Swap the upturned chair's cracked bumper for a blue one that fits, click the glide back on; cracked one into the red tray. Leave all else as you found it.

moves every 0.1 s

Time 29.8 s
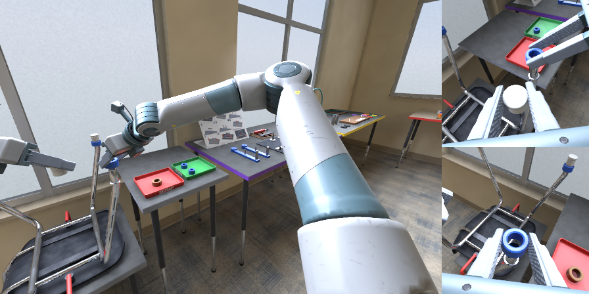C520 R405565388429561535545501589042e536504360 L390557365516562577598500480036e367569249

hold
hold
R500503498501500500500
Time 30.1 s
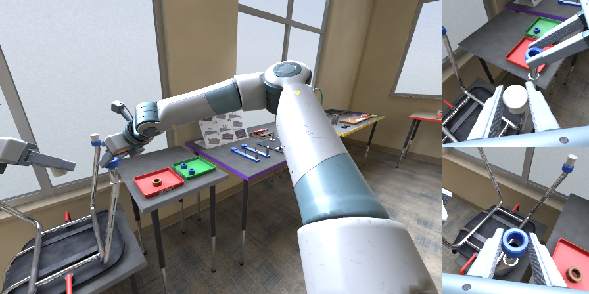C520 R405565389429561535545501589042e536504360 L390557365516562577598500480036e367569249

R500508498
R500512498
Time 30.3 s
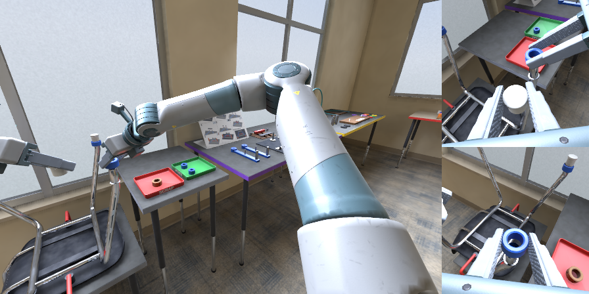C520 R405566388429560536545500589042e536505361 L390557365516562577598500480036e367569249

R500514499
R501517499
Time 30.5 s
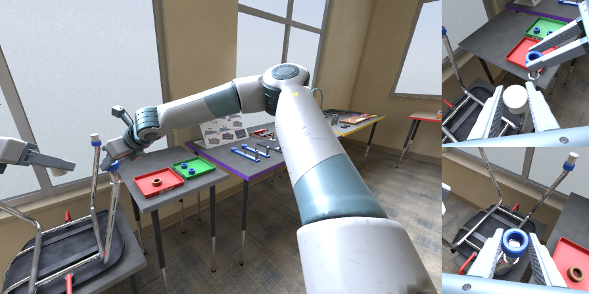C520 R405568388429560536545500589042e536506361 L390557365516562577598500480036e367569249

R501520498
R501524499
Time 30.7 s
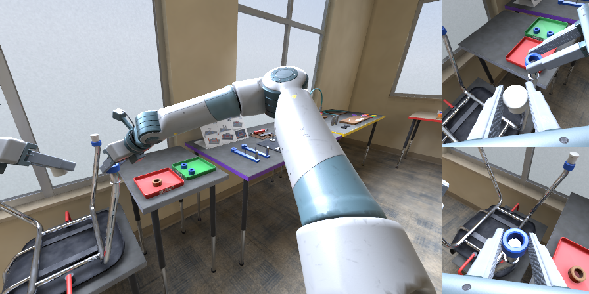C520 R405570389428559536545500589042e536508363 L390557365516562577598500480036e367569249

R501529499
R501530499
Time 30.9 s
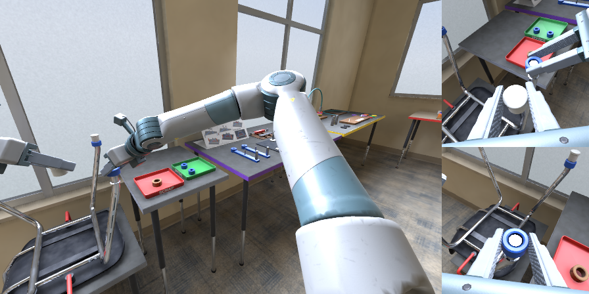C520 R405573389428559536545500589042e535510364 L390557365516562577598500480036e367569249

R501529499
R501528499
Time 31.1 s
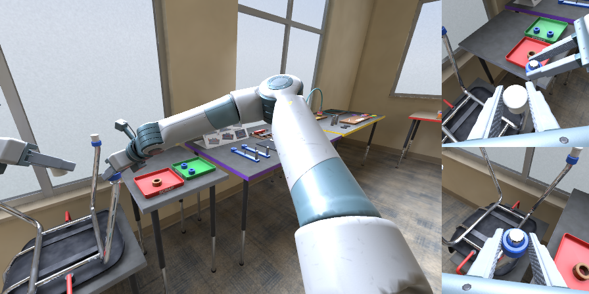C520 R405577389428559536545500589042e535512365 L390557365516562577598500480036e367569249

R501525499
R501519499
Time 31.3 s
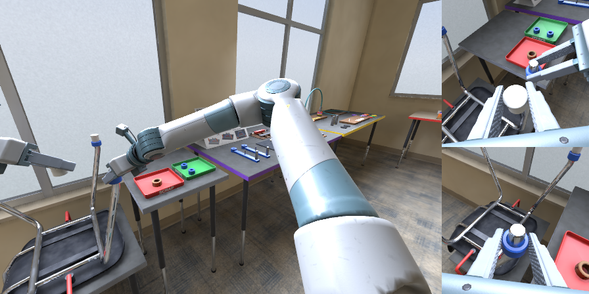C520 R405580389428559536545500589042e534514366 L390557366516562577598500480036e366569249

hold
hold
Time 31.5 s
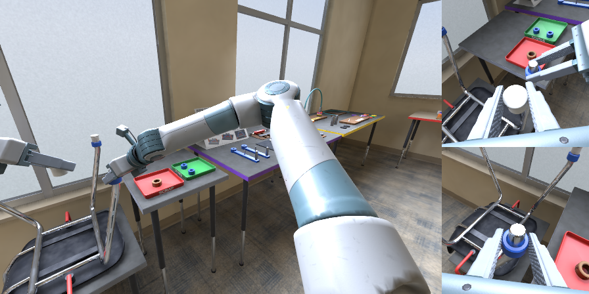C520 R405580389428558537545500589042e534515367 L390557366516562577598500480036e366569250

hold
hold
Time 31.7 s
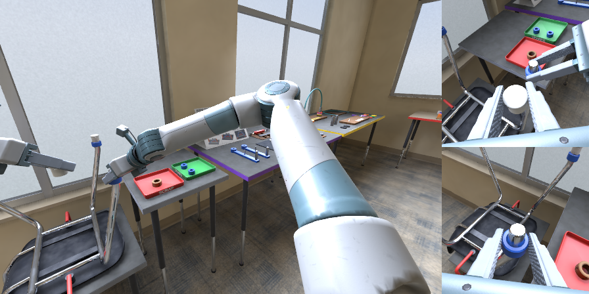C520 R405580389428558537545500589042e534515367 L390557366516562577598500480036e366569250

hold
R501512499
R501509498
R501505498
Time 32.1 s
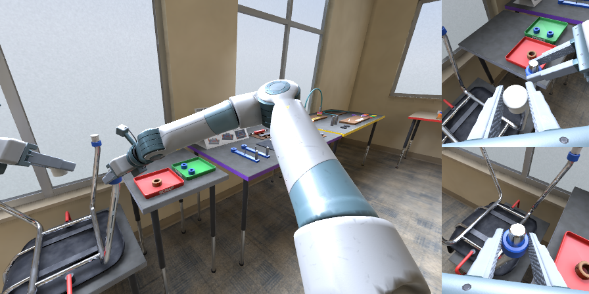C520 R405580389428559537545500589042e534514366 L390557366516562577598500480036e366569249

R501501498499500497528
hold
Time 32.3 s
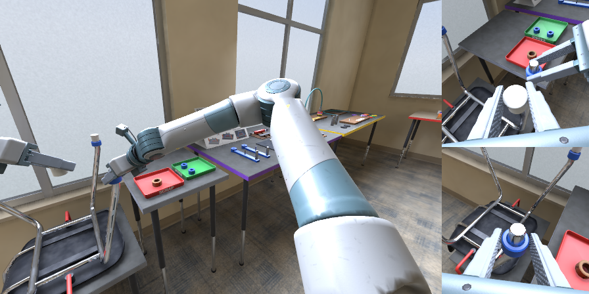C520 R405581388429560536545500589063e535514366 L390557366516562577598500480036e367569249

hold
R500496498
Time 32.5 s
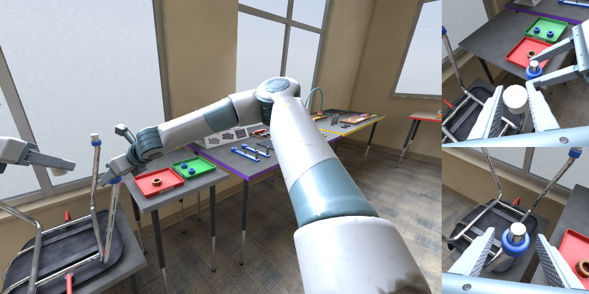C520 R405580388429561536545500589070e534513365 L390557365516562577598500480036e367568249

hold
hold
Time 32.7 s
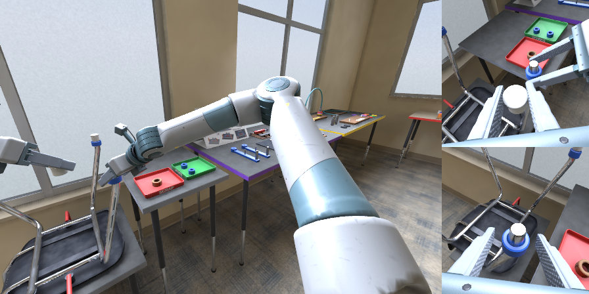C520 R405580388429561536545500589070e534512365 L390557365516562577598500480036e367568249

hold
R505495496
R511489493
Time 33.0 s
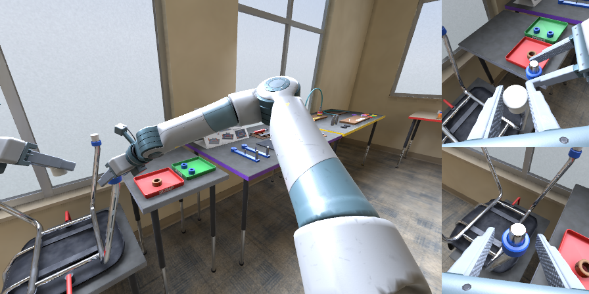C520 R405580388429561536545500589070e534512365 L390557365516562577598500480036e367569249

R522480488
R531472485 L502499499
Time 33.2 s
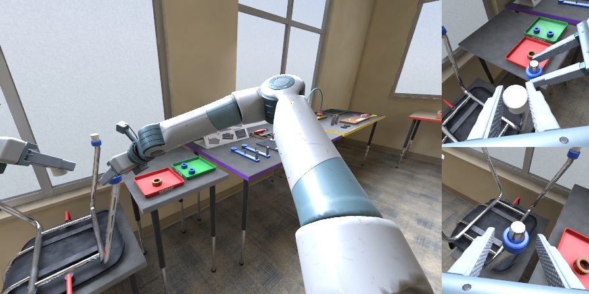C520 R407579387429561536545500589070e537511364 L390557365516562577598500480036e367569249

R540466484 L506499504
R546463485 L512499511
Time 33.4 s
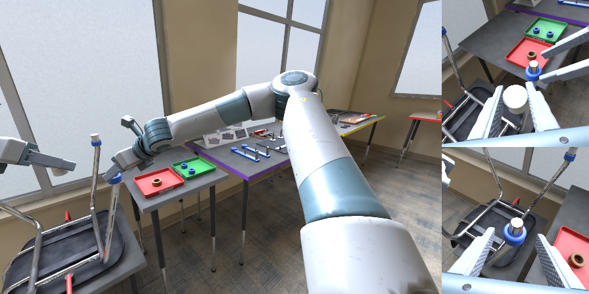C520 R414572384429561536545499589070e544508363 L390557366516562577598500480036e367569249

R550462489 L522500523
R551463493 L530502533
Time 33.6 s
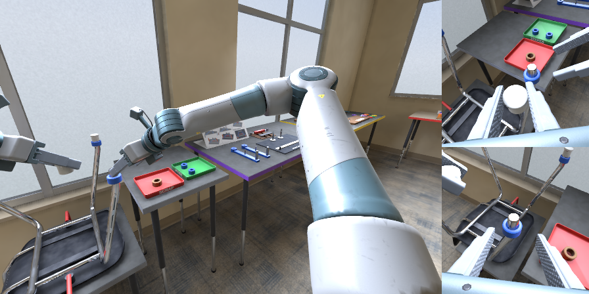C520 R422566382429560536545499589070e553506360 L393557369516562577598500479036e369568252

R550465496 L535504541
R546468496 L535507544
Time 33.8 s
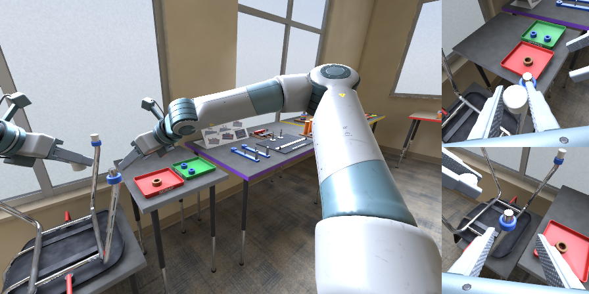C520 R431560382429560536545500589070e563506358 L399558375516563576598500479036e373566257

R537474496 L530510541
R526480497 L522513536
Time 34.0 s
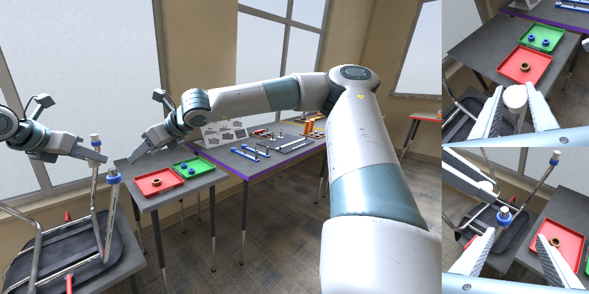C520 R438556381429560536545500589070e570507356 L404560383516563576598500479036e378565262

R514488498 L514515529
R506494498 L507513522
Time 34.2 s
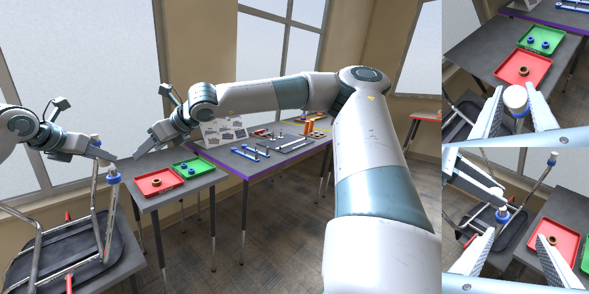C520 R440553381429561536545500589070e573507355 L406562387516563576598500479036e382565266

L503509513
hold
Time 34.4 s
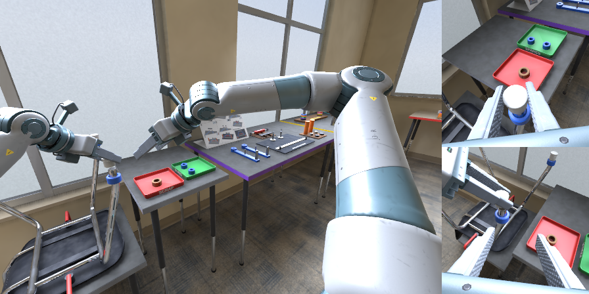C520 R441553381429561536545500589070e574507354 L408564392516562576598500480036e384565268

hold
hold
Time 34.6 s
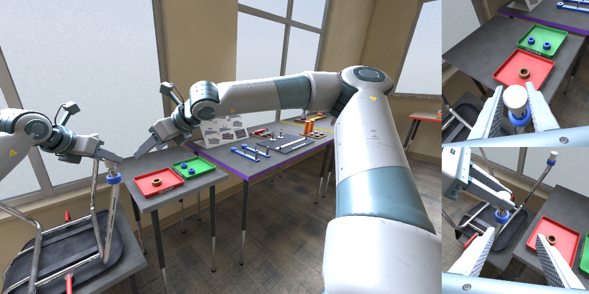C520 R441553381429561536545500589070e574507354 L408565392516562577598500480036e385565268

L501504499e504507503
L501509499
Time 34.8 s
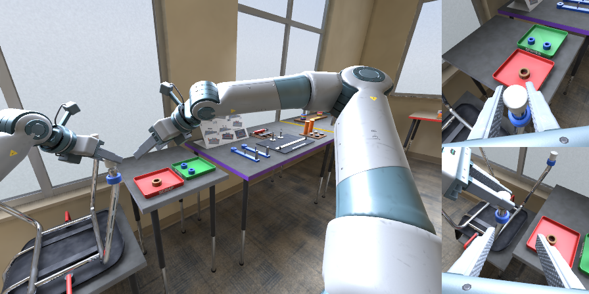C520 R441553381429561536545500589070e574507354 L408565392516562577598500480036e385566268

L501515499
L500517499
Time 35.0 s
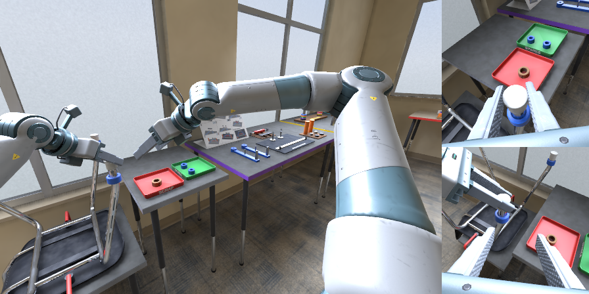C520 R441553381429561536545500589070e574507354 L408567392516562577598500480036e385568268

L499520498
L500521499
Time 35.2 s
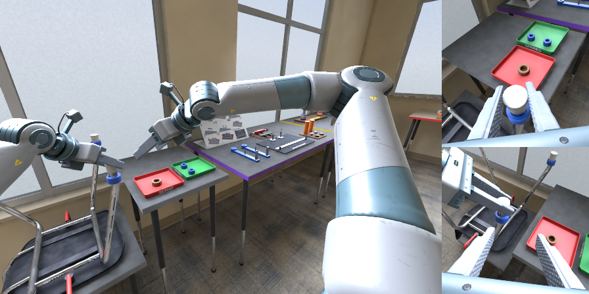C520 R441553381429561536545500589070e574507354 L408571392516562577598500480036e385570268

L500520498
L500518498
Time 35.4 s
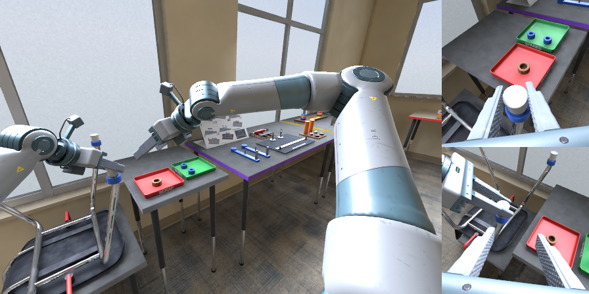C520 R441553381429561536545500589070e574507354 L408573392516562577598500480036e384573267

L500518498
hold
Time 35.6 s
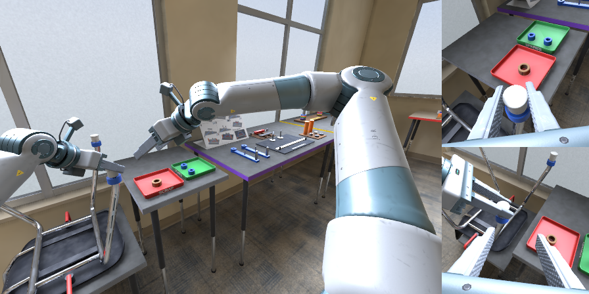C520 R441553381429561536545499589070e573507355 L408574393516561578598500480036e384574267

hold
hold
hold
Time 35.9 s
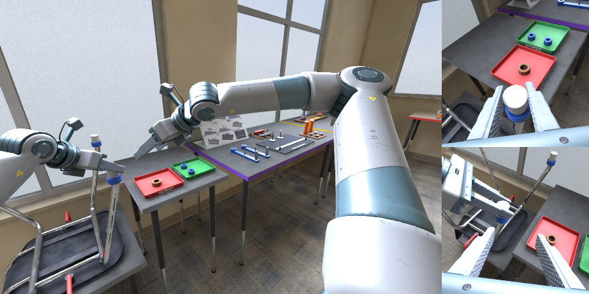C520 R441553381429561536545499589070e573507355 L408573393516560578598501480036e384574267

L500512499
L500507499
L500503499
